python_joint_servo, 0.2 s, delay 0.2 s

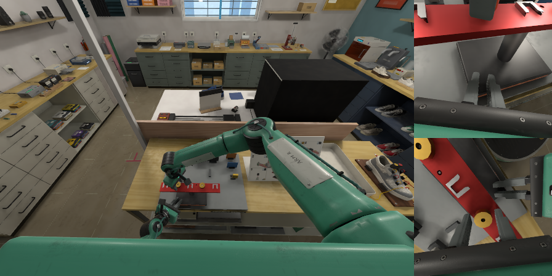R joints 77 -9 -117 79 -99 64 -150, 447 161 145, -1 0 -100, -89 46 1, 40. L joints -30 0 -2 107 -139 29 -52, 397 167 42, 75 -35 -56, -43 -90 0, 14. Torso joints 919. Base. Head 1 47. Camera 132 3 850, 68 1 -73, 2 -100 0
right.servo_j([1.339, -0.156, -2.040, 1.385, -1.721, 1.111, -2.610])
right.gripper.move(0.040)
left.servo_j([-0.530, 0.001, -0.030, 1.867, -2.428, 0.514, -0.903])
left.gripper.move(0.014)
torso.move(0.919)
base.move(0.000, 0.000, 0.000)
head.move(0.018, 0.822)

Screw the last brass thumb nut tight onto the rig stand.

right.servo_j([1.337, -0.159, -2.039, 1.378, -1.718, 1.112, -2.615])
right.gripper.move(0.000)
left.servo_j([-0.527, -0.007, -0.026, 1.855, -2.448, 0.525, -0.900])
head.move(0.018, 0.820)
